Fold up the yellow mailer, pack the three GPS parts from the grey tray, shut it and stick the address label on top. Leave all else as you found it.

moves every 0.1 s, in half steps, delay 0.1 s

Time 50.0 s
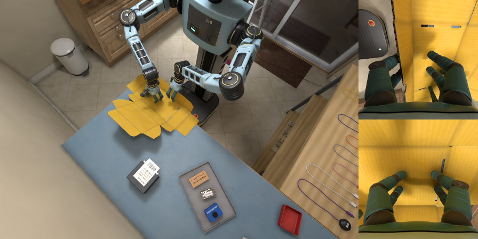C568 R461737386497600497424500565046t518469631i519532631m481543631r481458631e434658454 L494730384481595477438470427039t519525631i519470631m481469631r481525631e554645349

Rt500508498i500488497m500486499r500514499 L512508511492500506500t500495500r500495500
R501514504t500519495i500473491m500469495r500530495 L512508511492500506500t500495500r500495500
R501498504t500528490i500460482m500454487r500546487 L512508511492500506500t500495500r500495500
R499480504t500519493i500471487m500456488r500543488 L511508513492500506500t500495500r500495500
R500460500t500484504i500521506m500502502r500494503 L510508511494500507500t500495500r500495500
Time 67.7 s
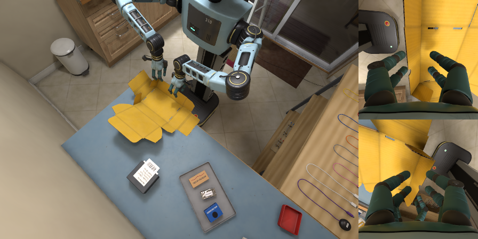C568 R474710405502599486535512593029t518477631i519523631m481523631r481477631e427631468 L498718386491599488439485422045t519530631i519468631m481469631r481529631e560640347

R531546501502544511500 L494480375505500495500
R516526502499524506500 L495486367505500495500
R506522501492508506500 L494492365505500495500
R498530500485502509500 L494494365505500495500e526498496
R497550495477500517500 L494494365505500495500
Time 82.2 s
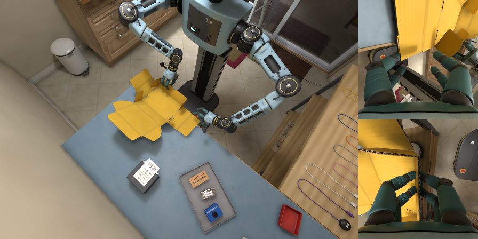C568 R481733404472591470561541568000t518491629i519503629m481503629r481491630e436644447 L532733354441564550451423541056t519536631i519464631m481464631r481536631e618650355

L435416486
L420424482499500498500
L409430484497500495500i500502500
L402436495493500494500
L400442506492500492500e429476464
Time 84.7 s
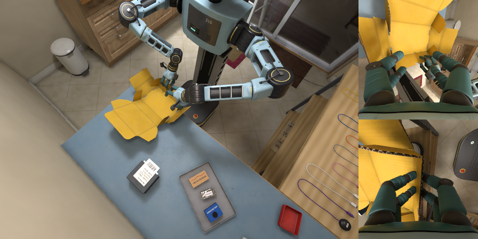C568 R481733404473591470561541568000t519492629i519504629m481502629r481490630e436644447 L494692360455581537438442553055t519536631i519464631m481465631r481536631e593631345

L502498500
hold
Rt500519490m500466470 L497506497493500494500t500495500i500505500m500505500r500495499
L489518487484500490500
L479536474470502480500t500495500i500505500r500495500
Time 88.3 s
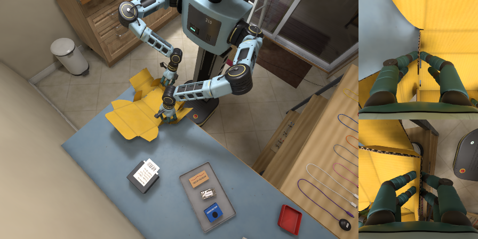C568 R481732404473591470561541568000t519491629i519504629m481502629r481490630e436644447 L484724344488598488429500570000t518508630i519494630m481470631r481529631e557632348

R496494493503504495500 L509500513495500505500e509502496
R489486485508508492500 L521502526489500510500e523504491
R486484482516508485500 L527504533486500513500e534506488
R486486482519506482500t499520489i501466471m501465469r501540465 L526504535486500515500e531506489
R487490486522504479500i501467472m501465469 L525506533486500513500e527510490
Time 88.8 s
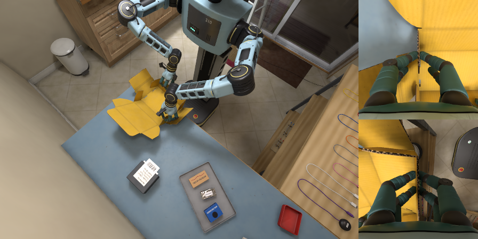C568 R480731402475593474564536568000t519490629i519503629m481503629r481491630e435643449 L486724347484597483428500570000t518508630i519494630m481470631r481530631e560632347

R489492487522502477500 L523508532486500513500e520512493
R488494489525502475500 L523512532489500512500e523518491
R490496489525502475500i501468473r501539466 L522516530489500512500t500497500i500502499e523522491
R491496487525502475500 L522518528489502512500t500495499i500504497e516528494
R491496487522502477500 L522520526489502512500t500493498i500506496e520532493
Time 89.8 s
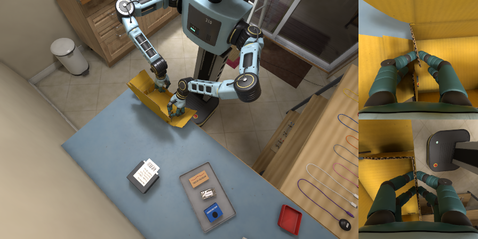C568 R477730399505600506569492572000t518489630i519502628m481504629r481492629e433644452 L493730356468589468429500570000t519505631i519491630m481470631r481530631e568640344

hold
hold
hold
Lt500500499i500508498m500509501r500491501
Li500510498
Lt500500498r500490500
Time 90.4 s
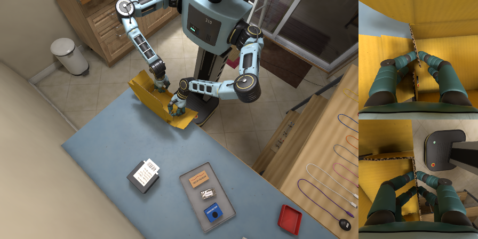C568 R476730399507599508569489572000t518489630i519502628m481504630r481492629e433645452 L494731356467588466428500570000t519506630i519491630m481472631r481529631e568640344

Rt501522488i500469475r500538467 Lt499497497i500511497r500489499
Lt499493496i500513495m500501501r500489499
Lt499489496i500514494r500489499
Lt499486495i500513493r500489498
hold
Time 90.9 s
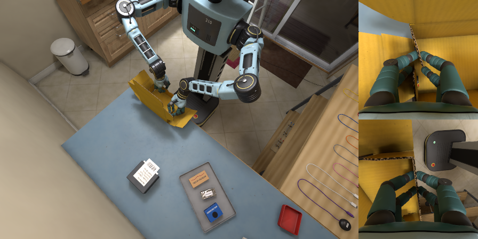C568 R476730398507599508569489572000t518489630i519502628m481504630r481492629e433645452 L494731356467588466428500570000t519509630i519494631m481479632r481513631e568640344

hold
Lt500497499i500504497
Lt501497499i500506496
Lt501496498i500508495r500499500
Lt500494497i500512494
Lt500493496i500515492
Lt499492496m500514497
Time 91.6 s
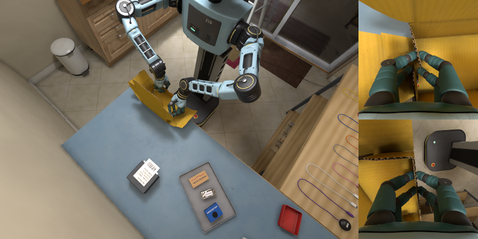C568 R476730398507599508569489572000t518489630i519502628m481504630r481492629e433645452 L494731357467588467429500570000t519506630i519492630m481479633r481505629e568640344

Lt498491496
Lt498490496m500514497
Li500514494m500514496
Rt500523487i500470476m500464468 Lt498489495m500515494r500499499
Lt499489495i500513495m500516493r500497499
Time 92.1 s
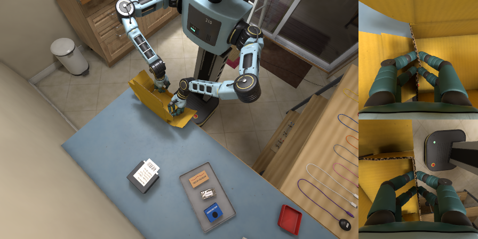C568 R476730398507599508569489572000t518489630i519502628m481504630r481492629e433645452 L494731356467588467428500570000t518506630i519491630m481491631r481507630e568640344

Li500514494m500516492r500494497
hold
Lt501500500i500505499m500502499r500496499
Lt502501500i500509497m500503498r500492497
Li500513495m500504496r500488495
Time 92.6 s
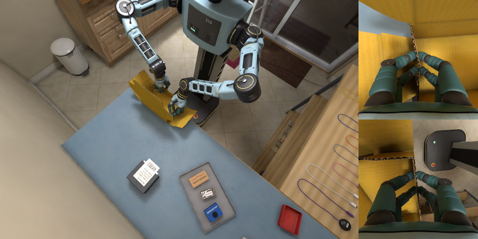C568 R476730398507599508569489572000t518489630i519502628m481504630r481492629e433645452 L494731357467588466428500570000t518506630i519491631m481493631r481509630e568640344

Lt502498498i500514494m500505496r500486494
Lt500495497i500515493m500508495r500486493
Lt499491496i500515492m500513494r500486493
Lt497488495m500515493r500487493
Lt498494499i500502499m500495500r500510502
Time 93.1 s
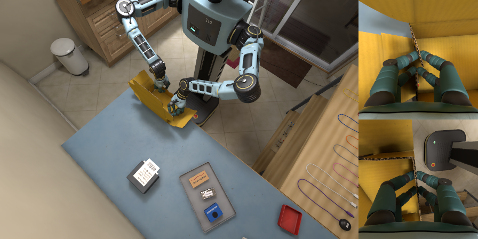C568 R476730398507599508569489572000t518489630i519502628m481504630r481492629e433645452 L494731356467588466428500570000t520509631i519494630m481490630r481504629e568641344

Lt497491498i500503498m500492500r500510501
Lt498489497i500505496
Lt498488496i500509495r500507500
Lt499489495i500514493m500501500r500501500
Lt500491494m500503500r500499500
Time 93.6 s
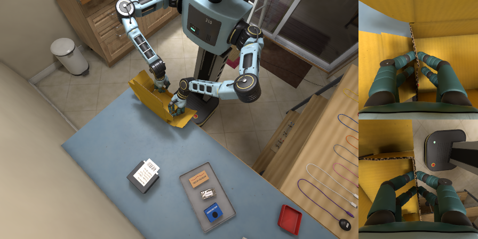C568 R476730398507599508569490572000t518489630i519502628m481504630r481492629e433645452 L494731357467588467428500570000t517504631i519489630m481483630r481514630e568640344

hold
hold
hold
hold
Ri500470477m500463468r500538468 L501498502503500497500
L501496504508500494500
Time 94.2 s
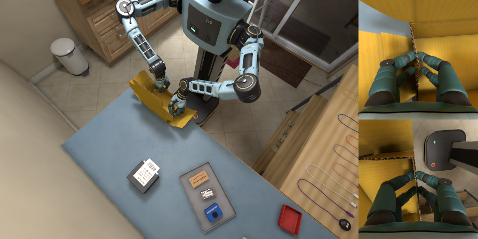C568 R476730398507599508569490572000t518489630i519502628m481504629r481492629e433645452 L494731356467588467428500570000t518504630i519490630m481486630r481513630e568640344

L499494504513500491500
L499494504515502487500
L501494502518502484500
L501494502520502484500
L501494504518500486500
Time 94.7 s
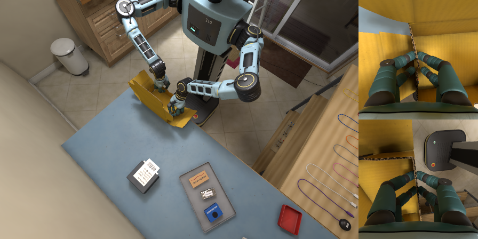C568 R476730398507599508569490572000t518489630i519502628m481504630r481492629e433645452 L494730357474593475429499570000t518504630i519490630m481486630r481513630e568639345

L501494504515500487500
hold
hold
hold
hold
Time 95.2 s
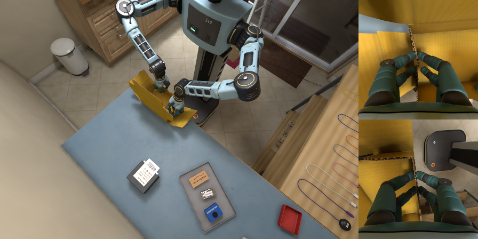C568 R476730398507599508569489572000t518489630i519502628m481505630r481492629e433645452 L494730357480597483428498570000t518504630i519490630m481486630r481513630e567638345

hold
Lt501502501i500511498m500509499r500492499
Lt502503501i500510498
Lt502504500i500510498
Lt501500499i500512496m500509498r500496499
Ri500471478m500463467 Lt499496497i500514494m500512496r500494498
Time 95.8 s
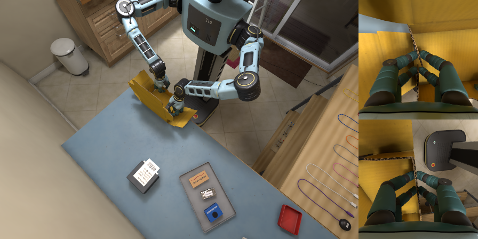C568 R476730398507599508569489572000t518489630i519502628m481504630r481492629e433645452 L494729357480597483428498570000t520510631i519493631m481492630r481508630e567638345

Lt497491496i500514492m500513495r500491496
hold
Lt499495499i500500498m500502498r500496498
Lt499492498i500501497m500503497r500493497
Lt499489498i500503497m500505496r500490496
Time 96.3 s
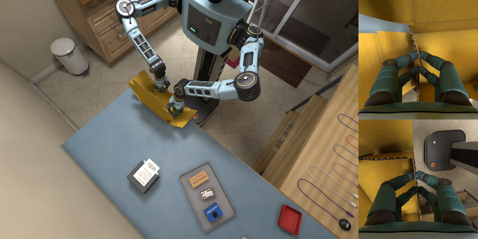C568 R476730398507599508569489572000t518489630i519502628m481505630r481492629e433645452 L494730357481597483428498570000t519508630i519493630m481493630r481508630e567638345

Lt499488497i500508495m500508495r500487494
Lt500489496i500513494m500511494r500486493
Lm500515493r500485492
Lt500493495i500514495r500485492
Rt500520489i500474482m500467473r500533474 Lt500499499i500501499m500501500r500500501
Rt500509496i500489494m500484491r500516492 Lt500488493i500518491m500517491r500483491
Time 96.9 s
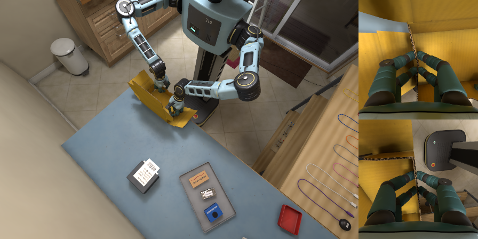C568 R476730398507599508569490572000t518490630i519502628m481505630r481492629e433645452 L494729357480597483429498570000t519503630i519489630m481492630r481506630e567638345

Rt500499500i500501500m500501500r500499500 Lt500478487i500532480m500530480r500470479
Rt500497500i500503500m500503500r500497500 Lt500473481i500539471m500537470r500463469
Rt500496500i500504500m500504500r500495500 Lm500536471r500464470
Rt500485501i500520501m500518500r500484500
Rt500475501i500533501m500533499r500475501 Lt499475483m500536472
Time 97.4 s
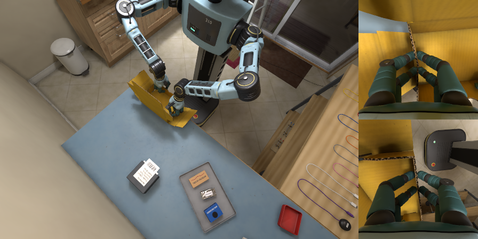C568 R476730398508599507569489571004t518486630i519506629m481509630r481489630e433645452 L494730357481597483428498570000t519502629i519490630m481493629r481505629e567638345

Rt500481501i500528501m500528500
Rm500516500
Rr500493500
Ri500502500
hold
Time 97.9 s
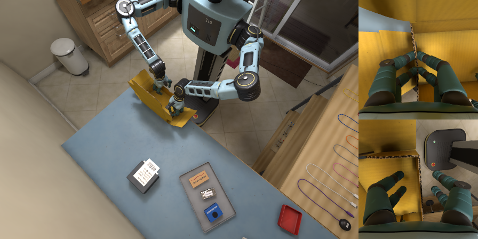C568 R476730398508599507570489571055t518465631i519536630m481537631r481465631e433645452 L494730357481597483428498570000t519502630i519490630m481493629r481505629e567638345

hold
R499502504494492507500
R497502505487482511500
R497476505486482513500
R499440504489486510500
R499418504494494507500
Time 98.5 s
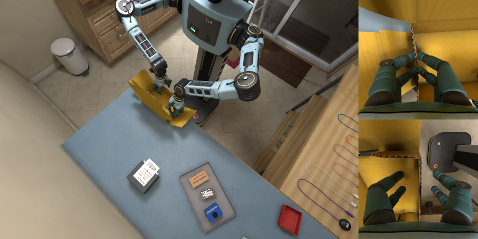C568 R476729399502600502564497576055t518465631i519536631m481537631r481464631e432643453 L494730357481597483428498570000t519502630i519490630m481493629r481505629e567638345

R501418504
R490434506500488502500
R477446509500472500500e489466526
R457446514500450500500e484468539
R441440521498432500500
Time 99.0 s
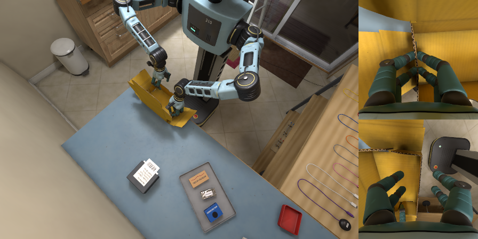C568 R474715399500600500557500582055t518465631i519536631m481537631r481464631e431636457 L494730357481597483428498570000t519502630i519490630m481493629r481505629e567638345

R430442526496418499500
R426450531492412498500
R427462536488412497500
R430472541484412496500
R429482545481412495500
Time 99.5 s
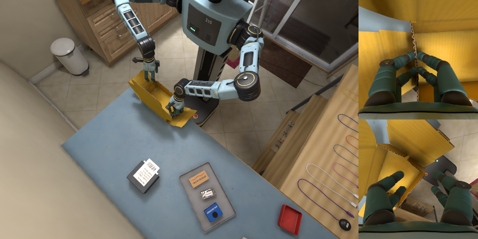C568 R460705404502600496505504600055t518465631i519536631m481537631r481464631e426632471 L494730357481597483428498570000t519502630i519490630m481493629r481505629e567638345

R431488547479412495500
R431492547477412492500
R431496547477414492500
R426500552477416492500 Lt500476484r500464470
R420504557479420495500
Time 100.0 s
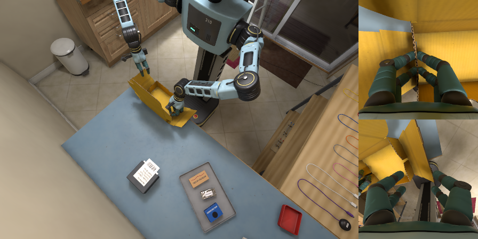C568 R446703413513598485449520584055t518465631i519536631m481537631r481464631e423636493 L494730357481597483429498570000t519502630i519490630m481493629r481505629e567638345

R422510557484440496500
R431516553490462498500
R454514538
R476508523
hold
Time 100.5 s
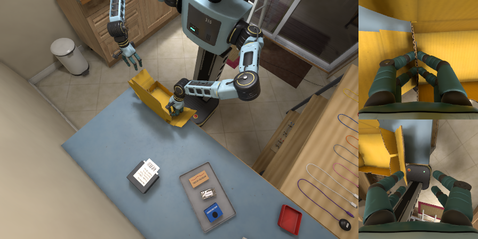C568 R433705423522596482426528561055t518465631i519536631m481537631r481464631e425640508 L494730357481597483429498570000t519502630i519490630m481493629r481505629e567638345

hold
R502500500
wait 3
R504498499 L504502499
Re499490494
hold
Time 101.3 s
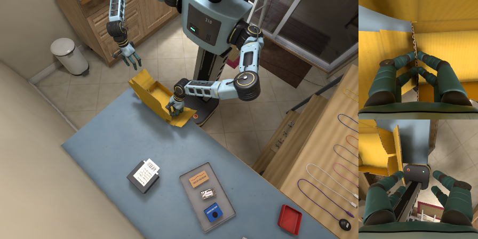C568 R432705423521596482426528561055t518465631i519536631m481537631r481464631e425640509 L494730357481597483429498570000t519502630i519490630m481493629r481505629e567638345

hold
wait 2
Lr500464469
R501504504
R499516514497502497500
R498532524495504495500
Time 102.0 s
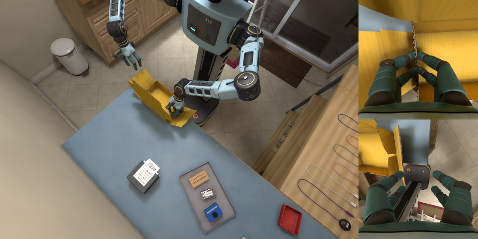C568 R432705423521596482426528561055t518465631i519536631m481537631r481464631e425639508 L494730357481597483429498570000t519502630i519490630m481493629r481505629e568638345

R499552529492504492500
R506564518494504492500 Lt499477485m500536471
R518570492495504495500
R527562463
R538542439
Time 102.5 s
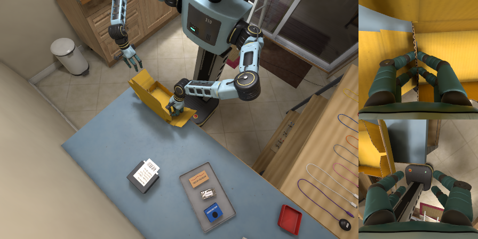C568 R433715426525594478428533561055t518465631i519536631m481537631r481464631e426642512 L494730357481597483428498570000t518502630i519490630m481493629r481505629e568638345

R541516424
R545490416
R549476417
R558474424500500502500e490488421
R564478431505500505500e496480417
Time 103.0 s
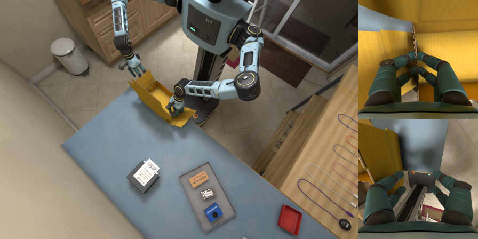C568 R440719413526594478429534562055t518465631i519536631m481537631r481464631e423643497 L494730357481597483428498570000t518502630i519490630m481493629r481505629e568638345

R566484440511500513500
R562496447520500521500
R555512452522500528500
R549532460525500531500t501498500
R536552470525500533500r500497501
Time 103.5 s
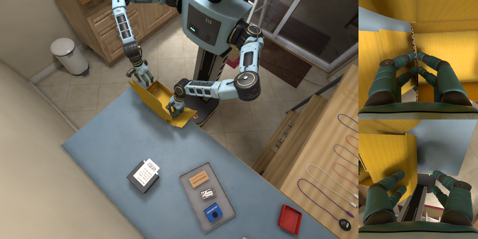C568 R451716401517598486426522564052t518467631i519536631m481537631r481466631e423639479 L495730357481597483428498570000t518502630i519490630m481493629r481505629e568638345

R525566481524500528500t501495500r500496501
R512574493t500495501
R504568501r500499500
R499550506r500499500
Rt500499500
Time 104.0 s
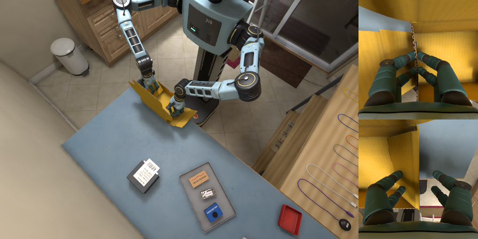C568 R456728396501600500424501566057t519462631i519536631m481537631r481463631e428641461 L495730357480597483428498570000t518502630i519490630m481493629r481505629e568638345

Rt500504500i500494500m500494500r500507500
Rt500507499i500491499m500490499r500510499
hold
Rt500507499i500492499m500492499r500510499
Rt500507499i500493499m500493499r500510499 Lt500477486r500464468
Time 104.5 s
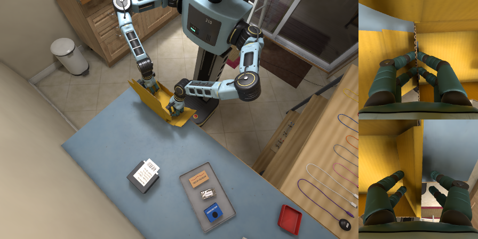C568 R456731397500600500425500566047t519466631i519529630m481529630r481467631e428643461 L495730357480597483428498570000t518502630i519490630m481493629r481505629e568638345

Ri500494500r500510499
Rt500506500i500495500m500495500r500510499
R500500502t500505500i500495500m500495500r500509499
R500502502t500505500i500496500r500509499
Rt500505499i500495499m500495499r500509498
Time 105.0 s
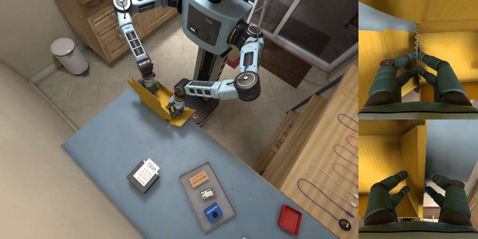C568 R456732397500600500425500566032t519473630i519521630m481522630r481473631e428643461 L494730357480597483428498570000t518502630i519490630m481493629r481505629e568638345

R499504504t500505499r500509498
R499504504t500505499i500496499m500496499r500509498
R499506504t500504500i500497500m500497500
R500508502t500504500i500496500m500496500r500509499
R500508502t500505499i500494499m500495499r500510498
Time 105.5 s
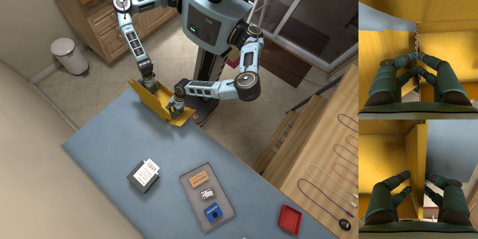C568 R456732397500600500424500566022t519478630i519516629m481517629r481478630e429644460 L494730357480597483428498570000t518502630i519490630m481493629r481505629e568638345

R500512502t500506499i500493498m500493498r500511497
Rt500506498i500491497m500492497r500512496
R499514504t500507498i500490496m500491497r500513496
R499516504t500507498i500489496m500489496r500514496
R497516503500500500500t500508498i500487495m500488496r500515495
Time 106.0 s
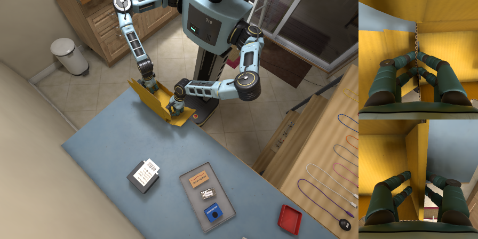C568 R456733397500600499425501566019t519480630i519516629m481516629r481480630e429644460 L495730357480596483428498570000t518502630i519490630m481493629r481505629e567638345

R497516503499500498500t500509498r500516495
R497514503497500495500t500510497i500486495m500486495r500518494
R497514503497500495500i500485494m500485494r500519493
R499512504497500495500t500511497i500484494m500484494r500519493
R499512504497500495500t500512496i500483493m500483493r500520492
